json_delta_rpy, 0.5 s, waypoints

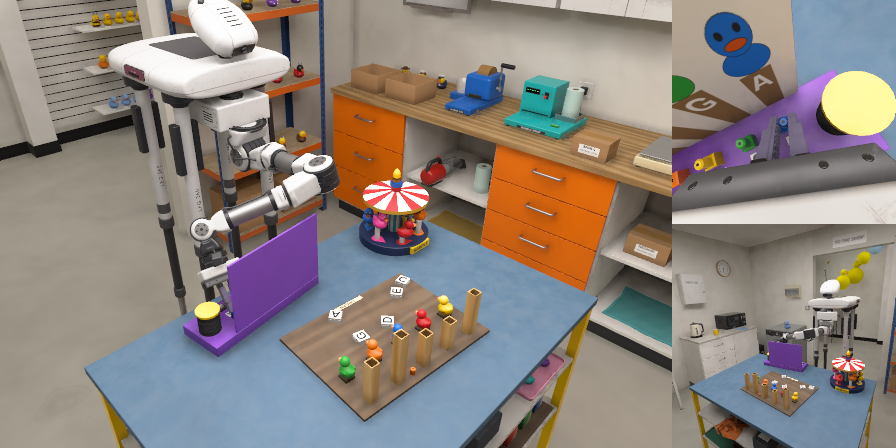R 613 -350 921, 63 -9 -77, -15 -99 -1, 13. Base. Camera 1594 -923 1846, -61 60 -52, 70 71 0

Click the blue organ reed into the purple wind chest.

{"arm": {"position": {"x": -1.2, "y": 0.1, "z": 1.6}, "rotation": {"roll": 0.1, "pitch": 0.3, "yaw": -0.1}, "grip": 0.22}, "base": {"forward": -0.1, "left": -0.1, "turn_left": 0.0}}
